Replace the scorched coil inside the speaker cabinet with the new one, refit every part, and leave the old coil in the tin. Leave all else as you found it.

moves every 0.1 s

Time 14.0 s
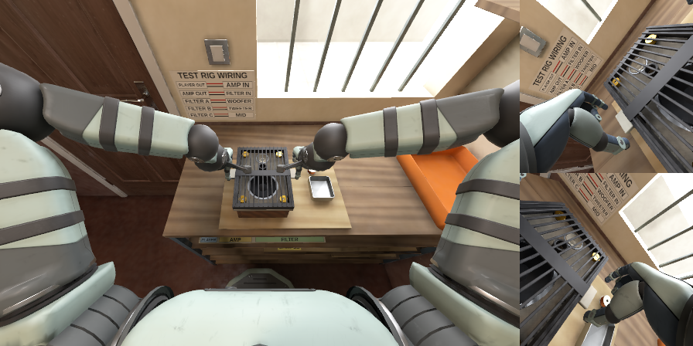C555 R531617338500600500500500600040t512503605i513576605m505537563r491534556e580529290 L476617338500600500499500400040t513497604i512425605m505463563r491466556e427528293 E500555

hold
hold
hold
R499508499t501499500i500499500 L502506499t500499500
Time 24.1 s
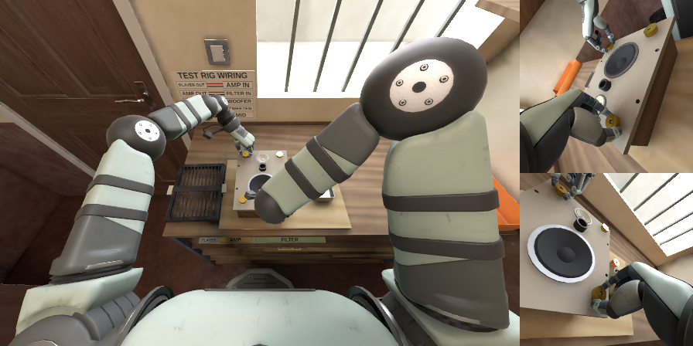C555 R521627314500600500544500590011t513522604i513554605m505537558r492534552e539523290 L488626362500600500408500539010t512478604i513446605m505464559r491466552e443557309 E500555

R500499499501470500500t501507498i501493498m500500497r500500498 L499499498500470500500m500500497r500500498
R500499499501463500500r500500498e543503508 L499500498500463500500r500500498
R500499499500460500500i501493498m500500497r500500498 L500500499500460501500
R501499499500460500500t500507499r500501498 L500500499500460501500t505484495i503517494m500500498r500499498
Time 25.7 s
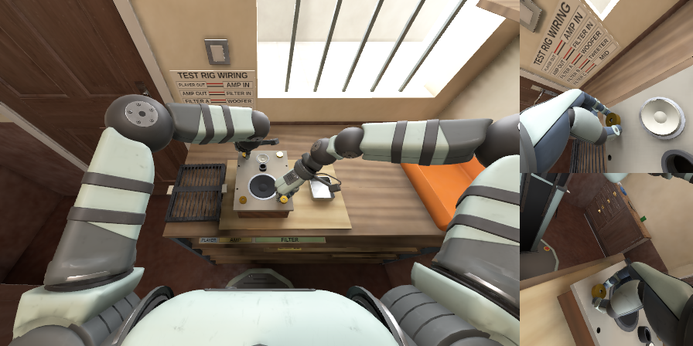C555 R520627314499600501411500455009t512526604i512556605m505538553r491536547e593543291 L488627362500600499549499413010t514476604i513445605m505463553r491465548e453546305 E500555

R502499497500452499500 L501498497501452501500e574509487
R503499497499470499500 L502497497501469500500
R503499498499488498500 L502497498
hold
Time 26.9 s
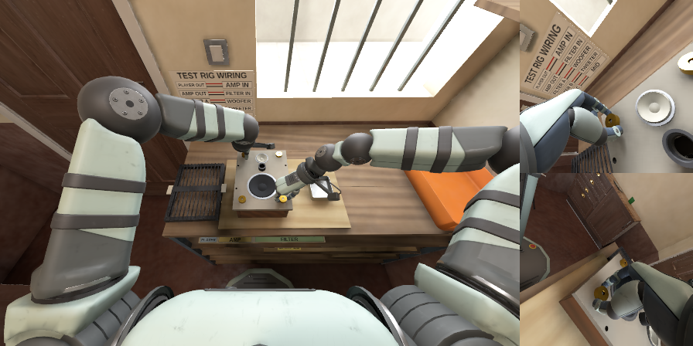C555 R520627313500600500400500493012t511524603i513560606m505538553r491536547e597544289 L488626362499600500512500401014t514479604i512442606m505463553r491465548e452537302 E500555

R499500501500551500500 L499500500499550499500
R499499501500551500500t500499500 L499501500499551499500
R500499499500550500500 L499500499500550499500i500499500m500501503r500501503
R499499499500545500500i500499500e478484511 L499499499500546499500t499500500m500500505r500501504
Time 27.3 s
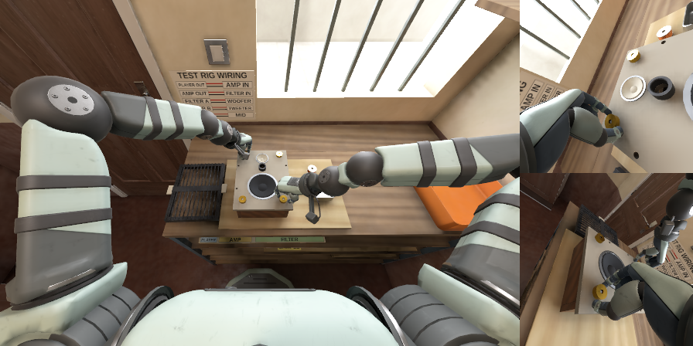C555 R521627313500600500422500562014t511523603i513561606m505538553r491536547e600543286 L488626362499600500443499418015t514480604i513441606m505463555r491465550e434536301 E500555

R499499500500541500500t500499500m500500502r500499502 L498499499500541499500i499500500m500500505r500501505
R499499500500538500500 L499500499500538499500t499501500m500500505r500501504
R499499499500536500500t501498501m500499504r500499504 L500500499500537499500m500500504r500500503
R498499499500536500500t502498501m500499506r500499504 L500500499500536500500m500501503r500500502
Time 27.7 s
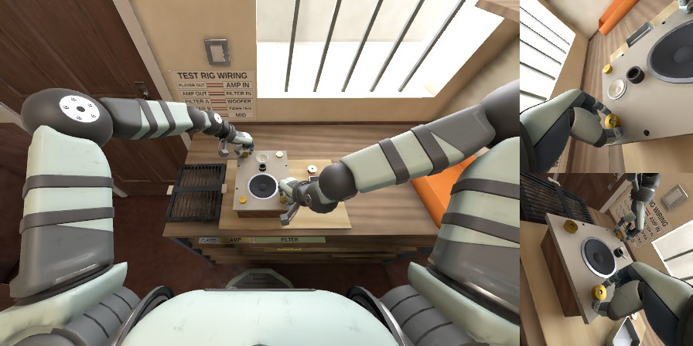C555 R521627313500600500465500594015t511521604i513560606m505537556r492535551e580531292 L488626362500600500408500461016t513481604i512441606m505463561r491466555e431541302 E500555

R498499499500537500500m500499506r500499504 L500499499500537500500m500500502
R499499499500540501500r500499503e425484497 L500499498499539500500
R500500499500543501500r500500503 L501499498499542500500
R500500499500546500500t500499500m500500502r500500502 L501500498500545500500
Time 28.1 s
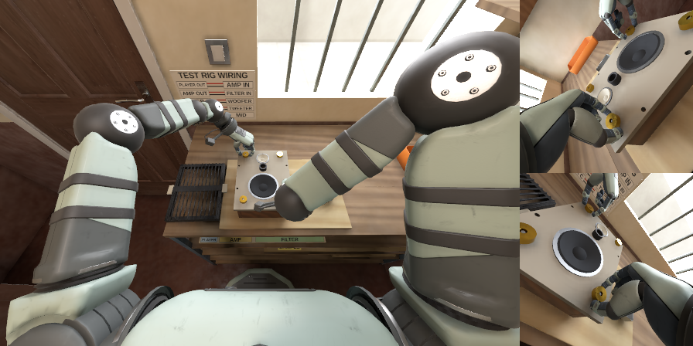C555 R521627314500600500524500597015t512520604i513560606m505536561r492534555e549523291 L488626362500600500402500520016t513481604i512441606m505464562r491466555e438550307 E500555

R500500499500546500500 L501499498500545500500
R500500498500530500500 L501499497499529500500
R501500498500512500500 L501499497499511500500
hold
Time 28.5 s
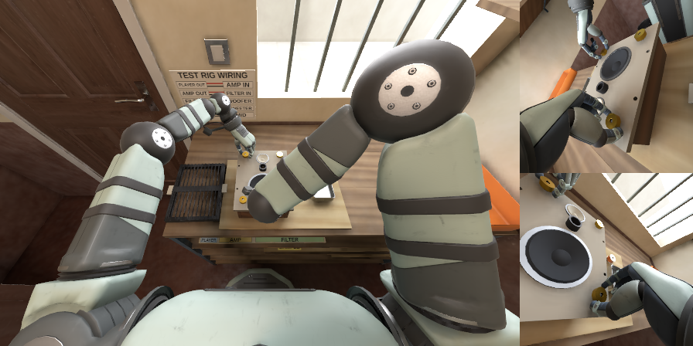C555 R521627314501600500557499582016t512519604i513560606m505536562r492534555e536524289 L488626362500600500415500553016t513481604i512441606m505463562r491466555e446562310 E500555

hold
hold
hold
R500500499500498501500t501503500i500495499 L500499499500498500500t499497500i500505499
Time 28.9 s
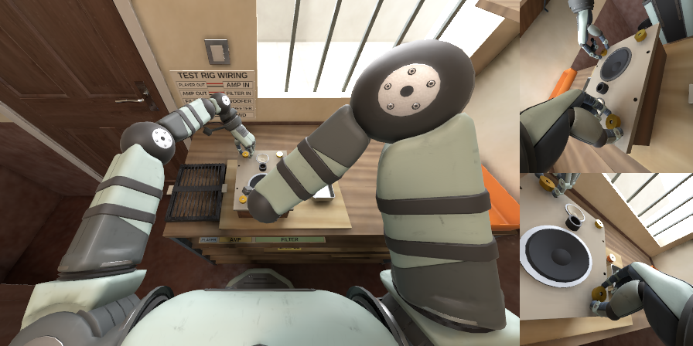C555 R521627314500600500556499583016t512519604i513560606m505536562r492534555e536524289 L488626362500600500415500552016t513481604i512441606m505463562r491466555e446562310 E500555

R500499499500497501500t500505500i500493499 L500499499500496500500t499496501i500506500
R500499498500496500500i500494500 L500499499500496500500t500496500
R500499498500496500500t501500500i500499500e505502503 L500499498501496500500t500499500i500501500
R500499499500494500500t501505499i501494499m500501499r500500499 L500499498501494500500t501494498i501506498m500500499r500500499
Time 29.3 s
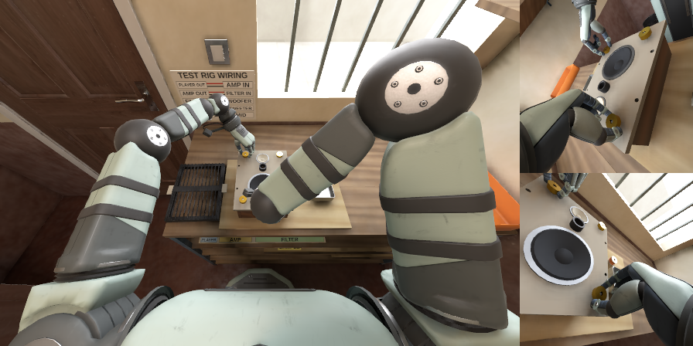C555 R521627314500600500552500586012t513522605i513557606m505536562r492534555e537523290 L488626362500600500412500547012t512479605i512444606m505463562r491466555e445560310 E500555

R500500499500490500500t501510497i502489496m500500498r500500497 L500499499500490500500t501489497i502511496m500500497r500500497
R500500498500481500500t500513496i502486495m500500497 L500499499500481500500t501486496i502514495
R500499498500471500500m500500497 L499499499500471500500i502513496m500500497
R500499498501463500500t500513497i502486496m500500497r500500498 L499499498500463501500t502486496i502513496m500500497r500500498e476474490
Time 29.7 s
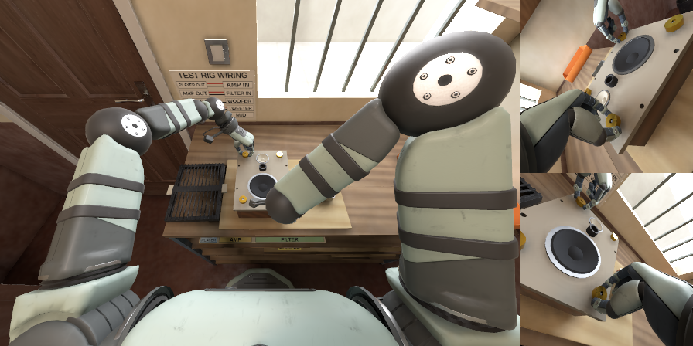C555 R521627313500600500520500598010t513524604i513555605m505536559r492534553e543522290 L488626362500600499401500515010t512477604i513445605m505463559r491466552e439552308 E500555

R501499499501459501500m500500497r500500498e563508510 L499499499500459501500r500500498
R501499499500460500500r500500498 L500499499501460501500i502514496m500500497r500500498
R501499499501463500500m500500497r500500498 L500499499501462500500
R501499499501464500500e581532495 L500499499501464500500m500500498r500499498
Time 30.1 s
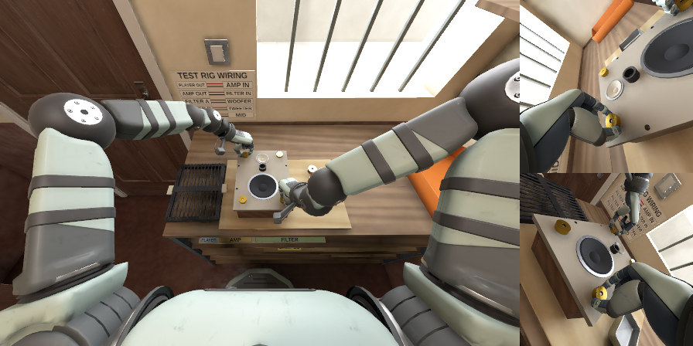C555 R520627313500600500465500594010t513524604i513555605m506536555r492534550e571528293 L488626362500600500409500459010t512477604i513445605m505463555r491466550e430543303 E500555

R501499499500464500500t500513496m500500498r500501498 L499499499500464500500t503487497m500500498
R501499499500463500500 L500499499500463501500
R501499499501461499500m500501498r500501498e546531485 L500499499500462501500m500499498r500499498
R501499499501456499500 L500499498501458501500
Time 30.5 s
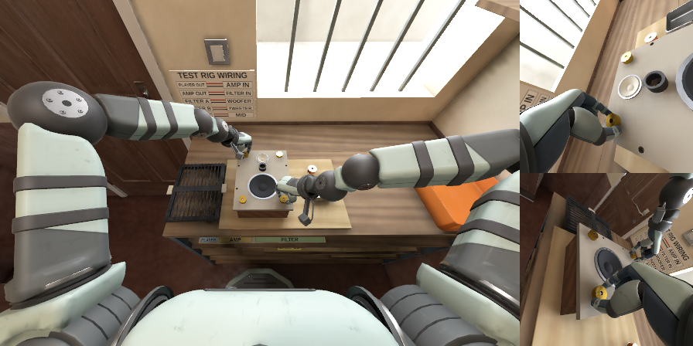C555 R520627313500600500421500561010t513524604i513556605m506537553r492535548e597541287 L488626362500600499444499417010t513477604i513445605m506463553r491465548e431538301 E500555

R501499499500451500500 L500499498501453500500
R501499499500448500500 L500499499501449500500
R500499498501448500500 L500499499500449501500
R500500498501448499500 L500499499500449501500
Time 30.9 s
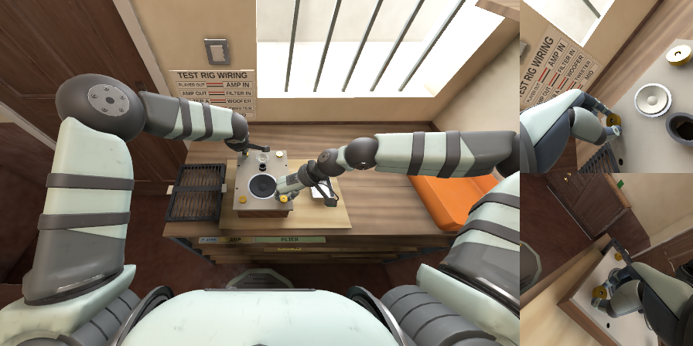C555 R520627313499600501400500492010t513525604i513556605m506537553r492535547e600545287 L488626362500600500513500401010t513477604i513445605m505462553r491464547e447536302 E500555

R500500498500448499500e466493523 L501498499500448500500
R500499498499448499500 L500498499501448500500
R500499498500452499500 L500499498501452501500
R500499498500469499500 L501498498500469500500e539522496
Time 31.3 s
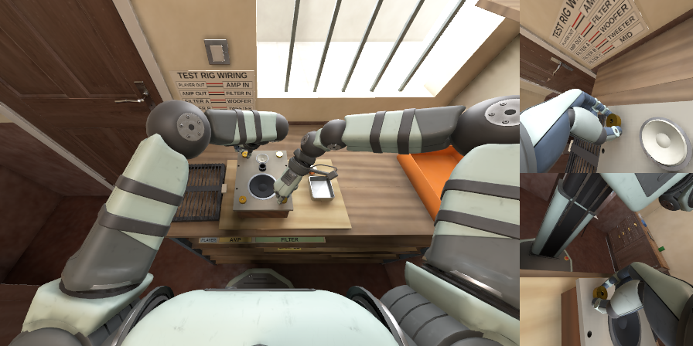C555 R520627313500600500430500429010t512525604i512556605m506537553r492535547e584540295 L487626362499600500574501433011t512477605i513446605m505462553r491464547e469546302 E500555

hold
L501498498500498500500
Rt500511497i503484495r500501499
R500499498
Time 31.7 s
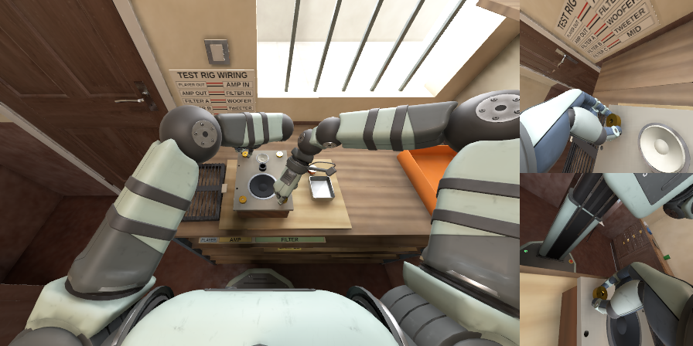C555 R520626313500600500432500426010t512524604i513556605m506537553r492536547e580539296 L488626362499600500577500437011t512477604i513446605m505462553r491464547e474547301 E500555

Rt501509498i502488497 Lt503490497i501510497
R500499498500501500500t501503499i500496499r500500501 L501499498500502499500t501496499i500504499
R500500498500506500500t501500500i499501500r500499501 L501499498500506499500t500501500i500499500
R501500498500521500500t501500500 L500499499500521500500
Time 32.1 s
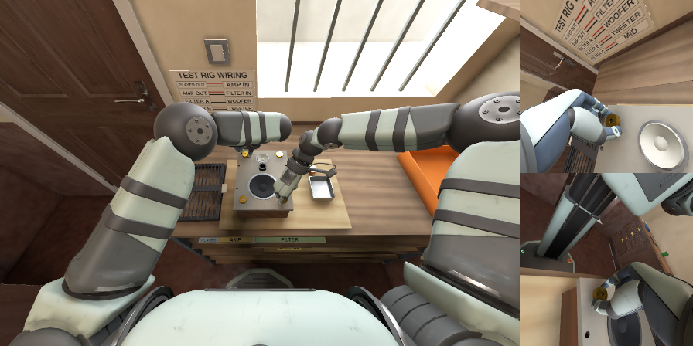C555 R520627313500600500427500431012t511523604i512557606m506537553r492536547e581539296 L488626362500600500572500431012t512478604i513443606m505462553r491464547e472546301 E500555

R501499499500538500500t501500500i500501500 L499499499500538500500t500502500
R500499499500548500500t501500500i500501500 L499499498500547500500i501500500
R499499500500550500500t500498500i500501500e538513480 L499499498500550499500t500503500i501498500
R499499501500551500500 L498500499499551499500t500502500i500498500
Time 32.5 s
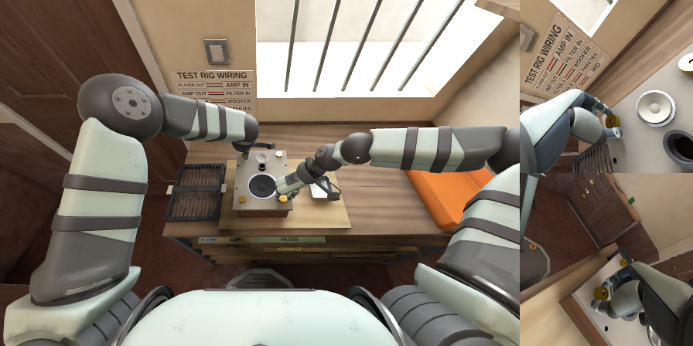C555 R520627313500600500400500493014t512522604i512560606m506537553r492535547e597545289 L488626362499600500512500401016t512480604i514442606m505462553r491464547e454536301 E500555

R499499501500551500500 L498501499499550499500
R499499500500551500500 L498501500500550499500m500500501r500500501
R499499499500550500500i500499499e492492503 L499500500500550499500m500501505r500501504
R499499499500545500500 L498499500500546499500m500502506r500501504
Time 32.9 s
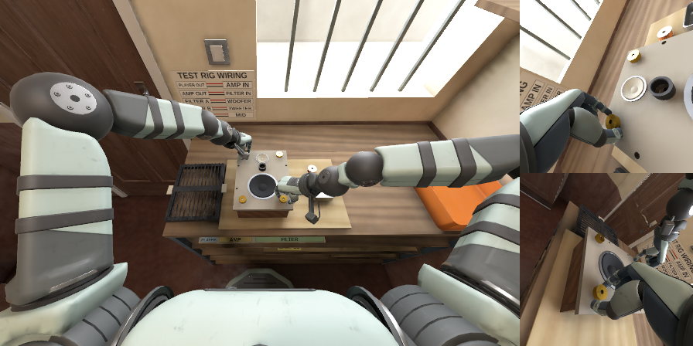C555 R521627313500600500422501562015t512521604i512560605m506537553r492535547e600544286 L488626362500600500442500418016t512481604i513441606m505463556r491465550e436535300 E500555

R499499500500540500500 L498500499499541500500i499500500m500501506r500501505
R499499500500538500500 L499500499499538500500m500500505r500501504
R499499499500537500500 L500499499500537499500r500501504
R499499499500535501500m500499504r500499503 L500499498500535499500t501500500
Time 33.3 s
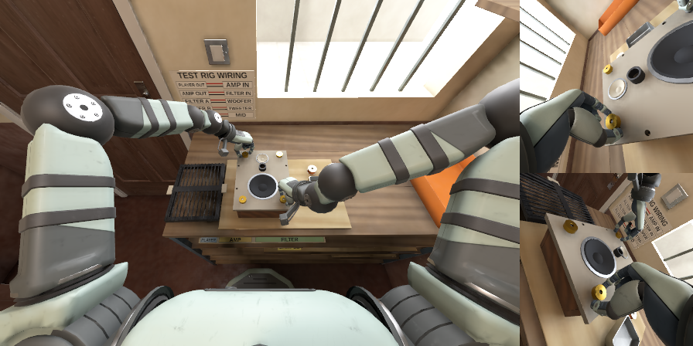C555 R521627313501600500465500594015t512521604i512560605m506537553r492535548e580531292 L488626362500600500408500461016t512481604i512441606m506464561r491466555e432540302 E500555

R498499499500537501500t500499500m500498506r500499505 L499500498500536500500
R499500498500540500500m500499507r500499505 L500499499500539500500m500500501
R499500499500543500500t501499500m500500505r500500505e431492495 L501499499500542500500
R500500499500546500500m500501504r500500503 L501499498499546499500
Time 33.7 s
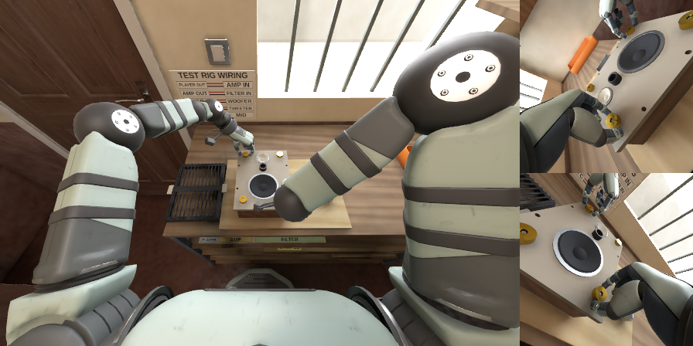C555 R521627314501600500524500597015t512520604i512560605m506536560r492534554e549523292 L488626362500600500402500519016t513481604i512441606m506464562r491466555e438549307 E500555

R501500499500546501500m500500502r500500502 L501500497499545500500
R501500499500531501500m500501501 L501500497500529500500
L501499498500511500500
hold
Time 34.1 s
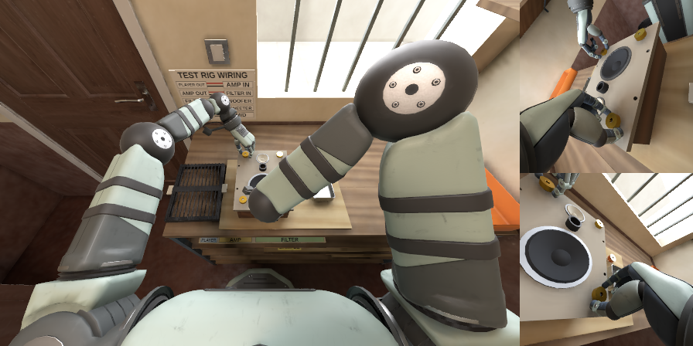C555 R521627313500600500557500582016t513520604i512560605m506537562r492534555e537524290 L488626362500600500415500553016t513481604i512441606m506464562r491466555e446562310 E500555

R500499497 L500498497
Rt500501500 Lt500498500i500504500
R500499499500499500500t500504500i500497500 L500499498500498500500t500495500i501507500
R500499500500497500500 L500499498500496500500
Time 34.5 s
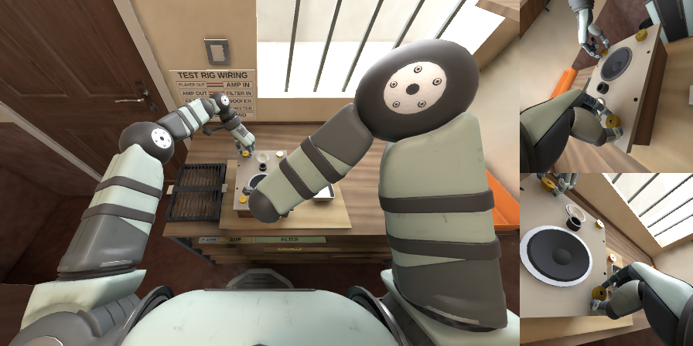C555 R521626313500600500556500583013t513522604i512558605m506537562r492534555e537524290 L488626362500600500414500551012t513479605i513444606m506464562r491466555e446562310 E500555

R500500499500496500500t500504500i500497500 L500499498500496501500t500499500i500503499
R500500499500496500500t500499500i500496500 L500499498500496501500t500494499i500508498m500500499r500500499
R500500499500494500500t500501500i501500500 L500499499500494500500t501489497i502513496m500500497r500500498
R500499499500490500500t500506499i501495499 L500499499500490500500t501485496i502515495r500500497
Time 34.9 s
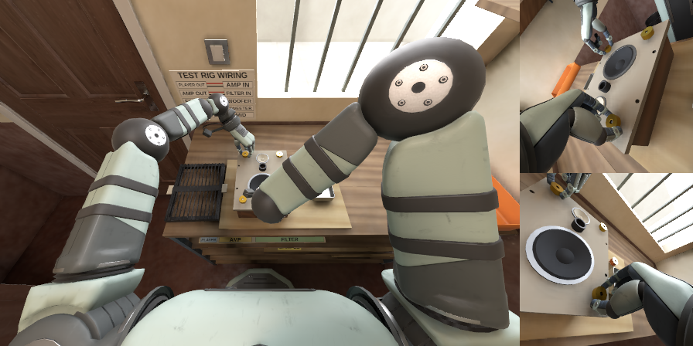C555 R521627314500600500548500588013t513522605i513557605m506537562r492534555e538523290 L488626362500600500410500544011t513478604i513446606m506464560r491466554e444559310 E500555

R500499498500481500500t501512497i502490498m500500497r500500497 L500499499501481500500m500500497
R501499498501471500500t501514496i502487496e528500506 L500499499501471500500t501490498i502512497m500500497r500500498
R501499498501464500500t500511497i501490497 L500499499500463500500t501491498i501510497r500500498e477474490
R501499499500460500500t499507498i500493498m500500497r500500498 L499499499500459500500t502490498i502512497m500500497r500500498
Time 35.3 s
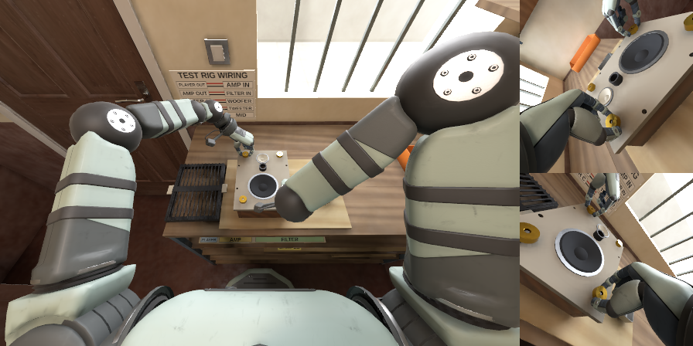C555 R521627313500600500506500600010t514524604i513557605m506537559r492534552e549523292 L488626362500600499400500500010t512478604i513446606m506464557r491466551e437549307 E500555

R501499499500460500500t499508498i501491498r500500498 L499499499501460501500t502491498i501511497r500500498
R501499499501462500500m500500497r500500498 L499500499501462501500t502493499i501509498m500500497r500499498
R501499499501464500500t500510497i502489497m500500497r500500498 L500500499500464501500t502492498i502512497r500499498
R501499500501464500500t500511497i502488497r500500498e576538489 L499500499500464500500t502490497i502513496m500499498r500499498
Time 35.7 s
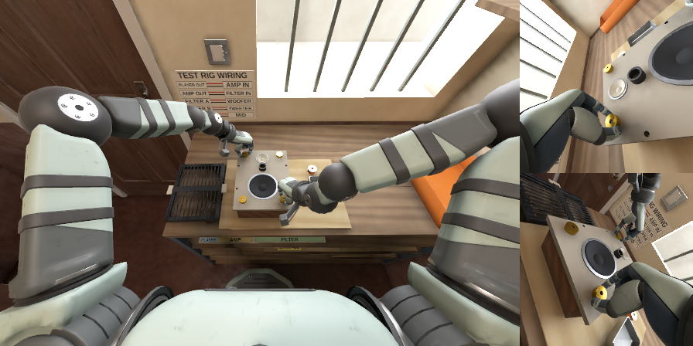C555 R520627313500600500453500588010t514524604i513557605m506537555r492534550e580531292 L488626362500600500415500448010t512477605i513445606m506463554r491465549e431540302 E500555

R501499500500463500500t500512496i502486496m500500498r500501498 L499500499500464500500e501492496
R500499499500461500500t499513496m500501498 L499499499500462501500i502513496r500499499
R500500499500456499500r500501499 L499499499500457501500t502488497i502515495r500499499
R500500499500451499500r500501499 L499499498501452501500t502487497i502516495r500499499
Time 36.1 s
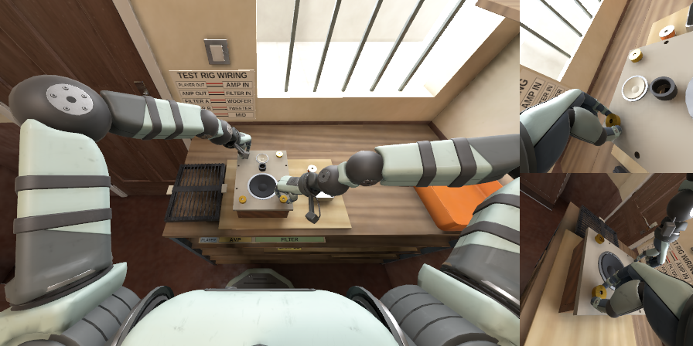C555 R520627313501600500411500546010t515525604i513557605m506538553r492535548e600543286 L488626362500600499460499409010t513477604i513445606m506463553r491464547e434536300 E500555

R500500498500448500500 L499499498501449501500
R500499498500448500500e490503511 L500499498501449501500i503517495
R499500498500447500500t497511497r500501499 L500499498500449500500t501487496
R499500498500447499500 L500499498500448500500
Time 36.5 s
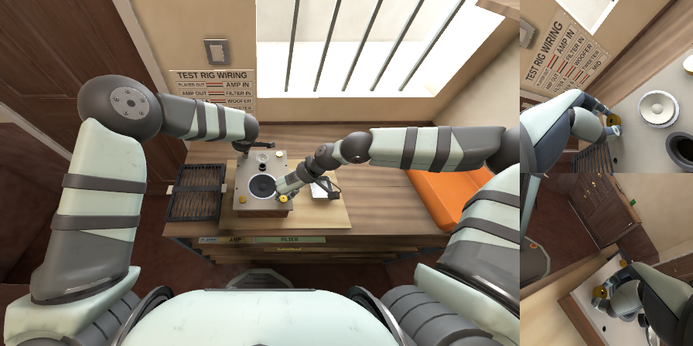C555 R520627313499600501404500472010t513525604i512557605m506538553r492536547e597545289 L487626362500600500532500405010t513477604i513446606m506463553r491464547e453536301 E500555

R499500497500448499500 L500499498500448501500
R499500497500453499500 L500499498500452501500
R499499498500470500500t501512497 L501499497501470500500
R499499498500488500500 Lt502487497i501513496
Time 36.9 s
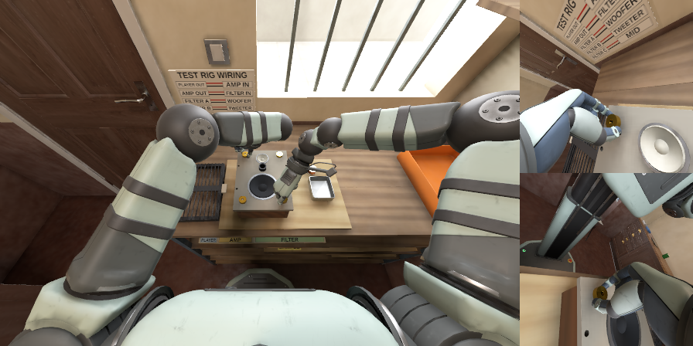C555 R520626313499600500432500427010t512525604i513556605m506538553r492537546e581539296 L488626362500600500577500437010t512477604i513446606m506463553r491464547e472547301 E500555

L501499497500499500500t504486497i502515495
Lt504486496
Li502516494
Rt501510497i502490497 L500499498t502490497i501513496
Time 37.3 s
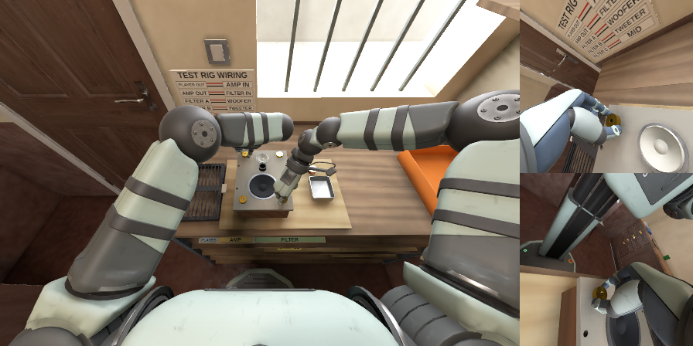C555 R520626313500600500432500426010t512524604i513556605m506538553r492537546e580539296 L488626362500600500578501437010t513477604i512445606m506463553r491464547e473547301 E500555

R500500498500501499500t500503499i500496499 L500499498500502500500t500497499i500505499
R500500498500506500500t500499500i500501500 L500499498500507500500t499500500i501500500
R500500498500521500500 L500499498499522500500t500501500i501500500
R501500498500538500500i500501500e539516487 L499499499499538499500t500501500i501500500
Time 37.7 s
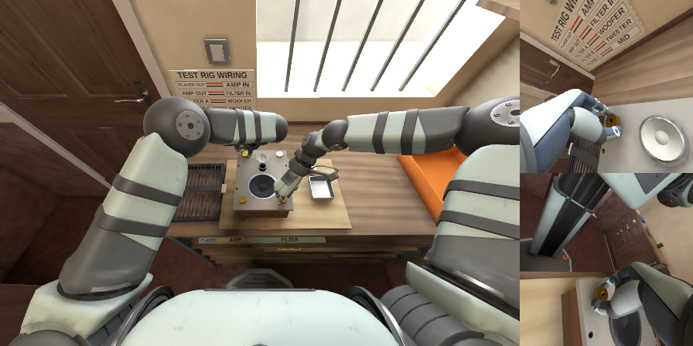C555 R520627313500600500419500442013t512522604i513558605m506538553r492537546e584540295 L488626362499600500562500422013t513478604i513443606m506463553r491464547e469544301 E500555

R500499499500548500500t500499500 L499499499499548499500t500501500i500500499
R499498500500550500500i500501500 L499500498500550499500t500503500i500498500
R499499500499551500500 L499500498500551499500t500504500i500496500
R499499501500551500500e517506487 L499500499499551499500t500502500
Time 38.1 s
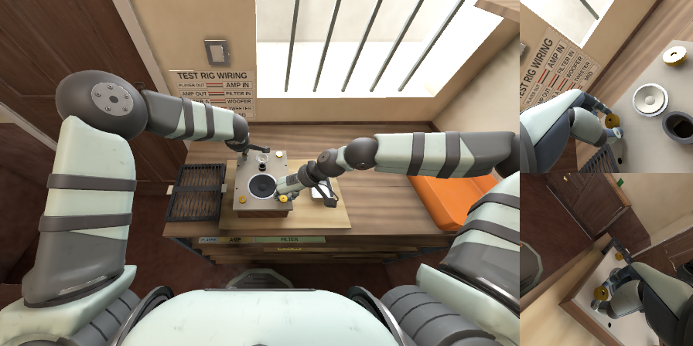C555 R520627313501600499401501512015t512522604i512560605m506538553r492537546e600545287 L488626362499600500493500400017t513481604i513440606m506463553r491464547e449535301 E500555

R499499500500551500500 L499500500499551499500m500500501r500500501
R499499500500550500500 L498500500500549499500t500499500m500501504r500501504
R499499500500546500500 L498500500500545499500i500501499m500500505r500502505
R499499500501541501500i500498500 L498500499500541499500m500500505r500502506
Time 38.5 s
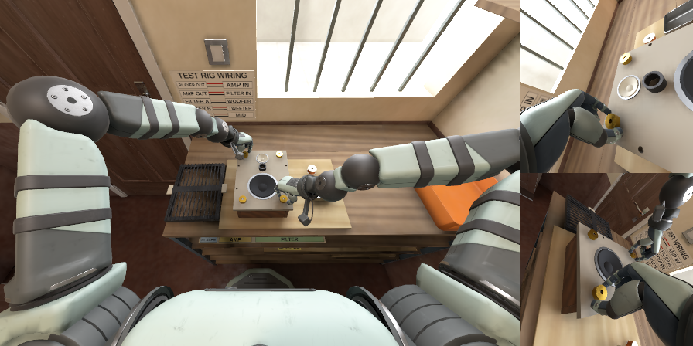C555 R521627313500600500432501573015t512522604i512560605m506538553r492537546e597541287 L488626362500600500431499427017t513481604i513440605m506463557r491466551e434536300 E500555

R499499499500538501500 L499500499500539499500m499500505
R499499499500536500500i500499500 L500499499500537499500i500501500r500500503
R499499499500535500500t500499500m500500501r500500501e426471511 L500499499500536500500
R498499499500537500500 L499499498500536500500m500500501
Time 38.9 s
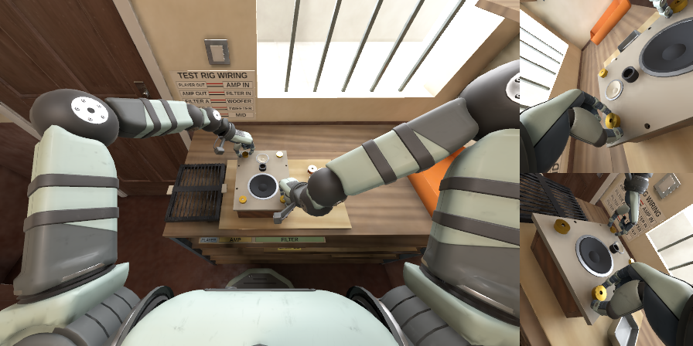C555 R521627313500600500477500597015t512521604i512559605m506538553r492537547e572528293 L488626362500600500404500474016t513481604i513441605m505463561r491466555e433542303 E500555

R499500499499540501500t500498500m500499503r500499503 L501499498500538500500r500500501
R499500499500543501500t501499500m500499504r500498503 L501499498500542500500
R500500498500547500500t501499500m500499505r500498505e444500494 L501500498499546500500m500500501
R500500499500546500500m500500505r500499504 L501500498499545500500
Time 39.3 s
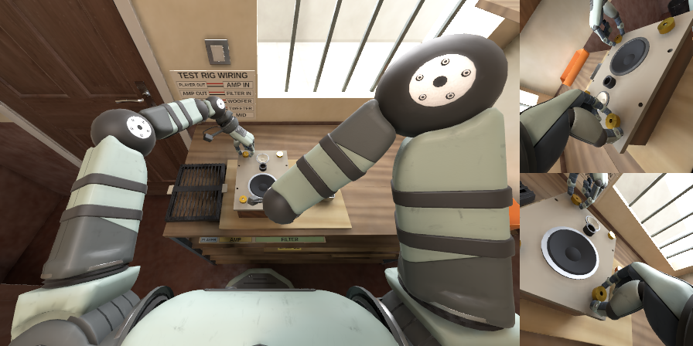C555 R521626314500600500540500591015t512520604i512559605m506537558r492534551e543523291 L488626362500600500407500536016t513481604i513441605m505464562r491466556e441553308 E500555

R500500499500530500500m500500502r500499504 L501499498499530500500
R501500498500512500500m499500502
Rm499500502r500500502
hold
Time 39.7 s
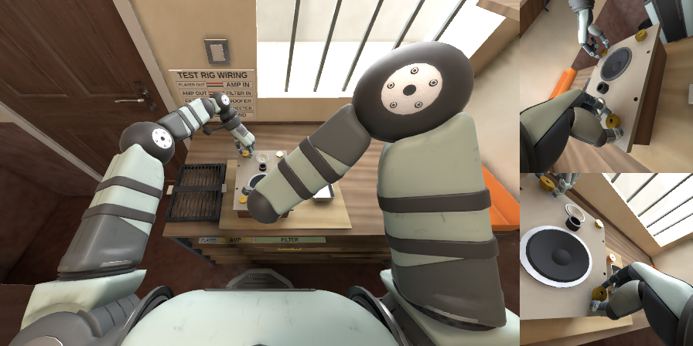C555 R521626313500600500557500582015t513520604i513559605m505537561r492534555e537524290 L488626362500600500415500552016t513481604i513441605m505464562r491466556e446562310 E500555

Rm500500502r500500501
hold
L500500499
hold
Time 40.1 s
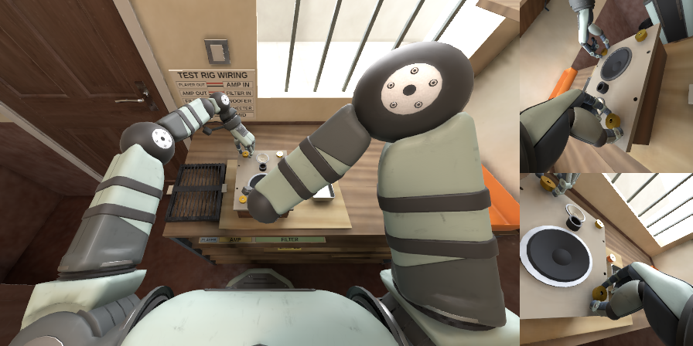C555 R521627313500600500557500582015t513520604i513559605m505536562r492534555e537524290 L488626362500600499414500552016t513481604i513441605m505464562r491466556e446562310 E500555

hold
hold
R500499499500498500500t500503500i500497500 L500499498501499500500t500497500i500503500
R500499500500497500500t500505500i500495500 L500500499500497500500t500495500i500504500
R501499500500497500500i500495500 L500499499500496500500i499505500
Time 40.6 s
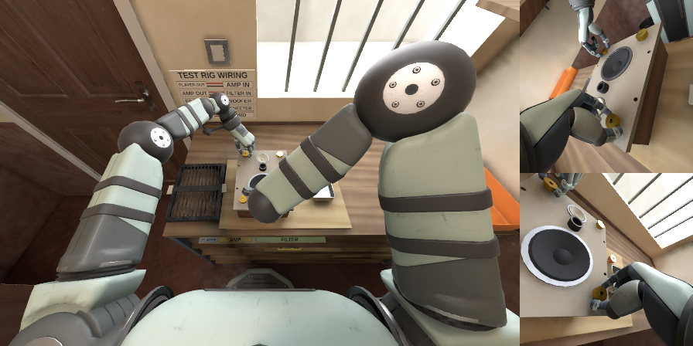C555 R521626314501600500555500584012t513522604i513557606m505536562r492534555e537524290 L488626362500600500414500550013t513478604i513443605m505464562r491466556e445561310 E500555

R500499499500496501500t500504500i500499500 L500499498500496500500t500496500i500505500
R500499499500494501500t501505499i501495499 L500499498500494500500t500496499i500504499
R500500499500490500500t501510497i502489497m500500498r500500498 L501500499500490500500t500491497i501509497m500500498r500500498
R501500499501481500500t501514496i502484495m500500497 L500500499501481500500t501486496i502514495m500500497
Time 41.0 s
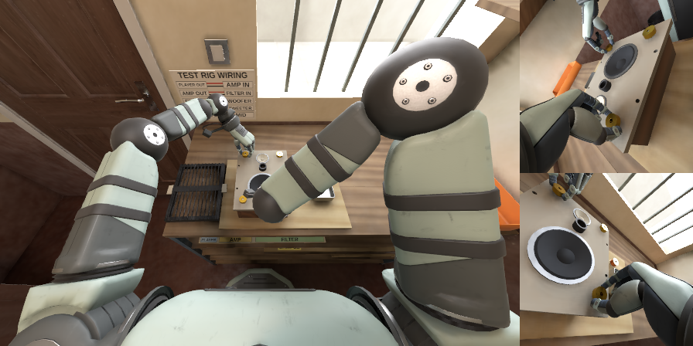C555 R521626314500600500547500588010t513523605i513556606m505536562r492534555e539523290 L488626362500600499409500542011t512477604i513444605m505464562r491466555e443558310 E500555

R500499499501471500500r500500497 L500499499501471500500i502513496r500500497
R501499499500463500500t500514496m500500497 L500499499500463501500t502486496i502513496m500500497e478472489
R501499499500459500500r500500498e563508510 L500499499500459501500r500500498
R501499499501460500500m500500497r500500498 L500499499501460501500m500500497r500500498
